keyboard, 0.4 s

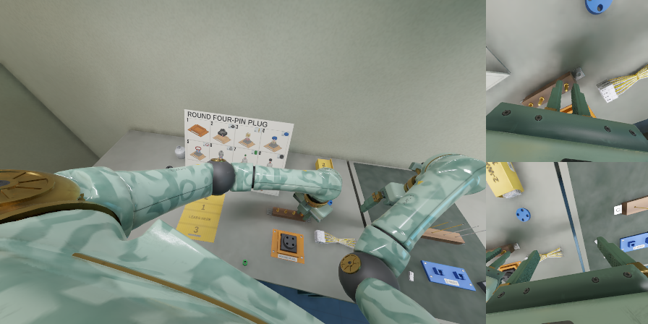R 439 484 199, -1 100 0, 97 1 -24, 110. L 221 582 233, 0 100 -1, 56 0 -83, 18. Base. Head 28 50. Camera 621, 0 77 64, 100 0 0

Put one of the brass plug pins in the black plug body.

L> f1 x18
